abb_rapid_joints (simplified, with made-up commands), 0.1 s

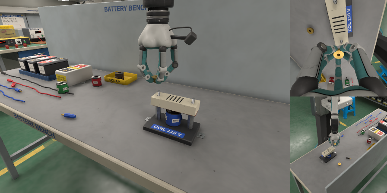R joints 38 39 97 1 43 -160, 502 -348 971, 1 1 -100, -51 86 0, 22, tips 0 -19 146, 19 -6 146, 11 16 146, -12 16 146, -19 -6 146. Torso joints 776. Base. Camera 95 -588 1128, 74 52 -42, 57 -82 -1
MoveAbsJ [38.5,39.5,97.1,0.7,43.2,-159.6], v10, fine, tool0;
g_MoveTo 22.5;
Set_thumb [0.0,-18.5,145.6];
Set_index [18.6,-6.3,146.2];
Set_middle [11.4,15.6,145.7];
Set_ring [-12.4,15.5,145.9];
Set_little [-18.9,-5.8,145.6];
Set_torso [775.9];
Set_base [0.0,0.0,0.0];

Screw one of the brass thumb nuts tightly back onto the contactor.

MoveAbsJ [40.4,41.0,96.2,0.7,42.8,-167.5], v200, fine, tool0;
g_MoveTo 7.9;
Set_thumb [0.0,-6.9,138.8];
Set_index [-1.2,0.5,134.3];
Set_middle [-0.4,-0.2,134.9];
Set_ring [0.0,1.0,134.5];
Set_little [-0.2,-0.8,134.8];
Set_base [0.1,0.0,0.0];
